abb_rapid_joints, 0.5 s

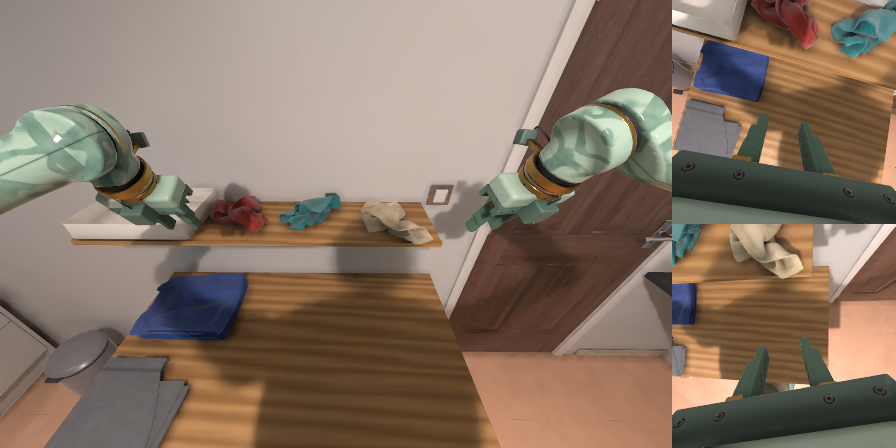R joints 101 63 -85 112 -123 95 10, 477 -279 1377, 42 13 -90, 21 -98 -4, 39. L joints 86 61 -69 113 108 -109 -95, 489 301 1370, 47 0 -88, 1 -100 0, 38. Torso joints 587. Base. Head 0 35. Camera 103 2 1641, 81 0 -58, 0 -100 0
T_ROB_R: MoveAbsJ [101.0,62.9,-84.9,112.0,-122.9,95.3,9.8], vmax, fine, tool0;
T_ROB_R: g_MoveTo 39.4;
T_ROB_L: MoveAbsJ [86.5,60.6,-68.6,112.9,107.9,-108.5,-95.3], vmax, fine, tool0;
T_ROB_L: g_MoveTo 37.5;
Set_torso [586.6];
Set_base [0.0,0.0,0.0];
Set_head [0.0,35.4];

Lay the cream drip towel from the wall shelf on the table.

T_ROB_R: MoveAbsJ [101.1,62.7,-84.9,112.1,-122.9,95.4,10.0], vmax, fine, tool0;
T_ROB_L: MoveAbsJ [86.4,60.8,-68.5,112.9,107.9,-108.4,-95.6], vmax, fine, tool0;
Set_base [23.0,-122.7,0.0];
Set_head [0.0,35.5];
